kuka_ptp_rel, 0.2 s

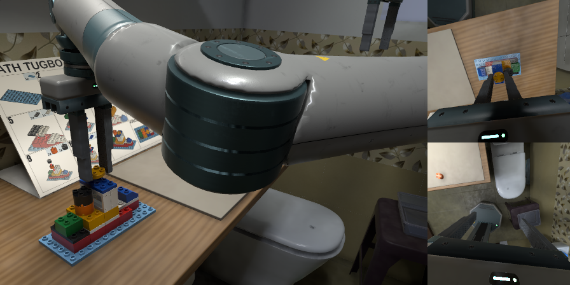R joints 124 41 -83 122 -52 100 -94, 407 -167 322, 0 0 -100, 0 -100 0, 128. L joints 87 78 -75 88 -91 102 23, 528 630 122, 0 0 -100, -23 97 0, 31. Torso joints 675. Camera 32 829 385, 66 -65 -38, -68 -73 5

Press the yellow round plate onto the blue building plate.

L: PTP_REL {A1 0.03, A2 -0.02, A3 0.03, A4 0.16, A5 0.04, A6 0.06, A7 0.19}
L: GRIP(0.0)
